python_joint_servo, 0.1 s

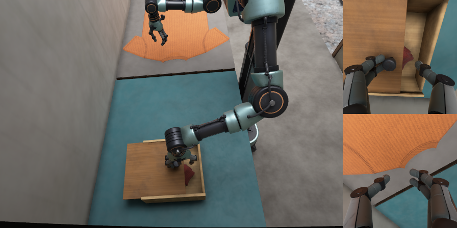R joints 1 3 101 3 -101 -143, 424 -251 152, 0 0 -100, -80 60 0, 42, tips 0 -30 146, 12 29 147, -12 29 147. L joints -9 47 83 48 -75 -8, 364 527 119, 0 1 -100, -100 4 0, 65, tips 0 41 146, 12 -40 147, -12 -41 147. Torso joints 923. Base. Camera 314 830 1013, 7 -53 -85, -99 7 -13
right.servo_j([0.019, 0.049, 1.754, 0.053, -1.768, -2.491])
right.gripper.move(0.042)
right.move_thumb(0.000, -0.030, 0.146)
right.move_index(0.012, 0.029, 0.147)
right.move_middle(-0.012, 0.029, 0.147)
left.servo_j([-0.164, 0.822, 1.443, 0.833, -1.314, -0.136])
left.gripper.move(0.065)
left.move_thumb(0.000, 0.041, 0.146)
left.move_index(0.012, -0.040, 0.147)
left.move_middle(-0.012, -0.041, 0.147)
torso.move(0.923)
base.move(0.000, 0.000, 0.000)

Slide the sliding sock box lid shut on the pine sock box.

right.servo_j([0.019, 0.048, 1.754, 0.051, -1.767, -2.491])
right.move_middle(-0.012, 0.028, 0.147)
left.servo_j([-0.386, 0.958, 1.562, 0.959, -1.177, -0.049])
left.gripper.move(0.064)
left.move_middle(-0.012, -0.038, 0.147)
